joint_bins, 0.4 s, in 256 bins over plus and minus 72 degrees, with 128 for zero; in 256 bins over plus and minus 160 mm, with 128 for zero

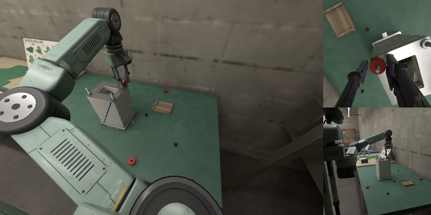R joints -81 109 76 79 74 107 110, 659 344 249, 0 0 -100, -92 40 0, 37. Torso joints 598. Base. Camera 234 23 570, 67 20 -71, 28 -96 0

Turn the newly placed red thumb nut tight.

127 133 135 128 121 123 45 78 128 128 128 128
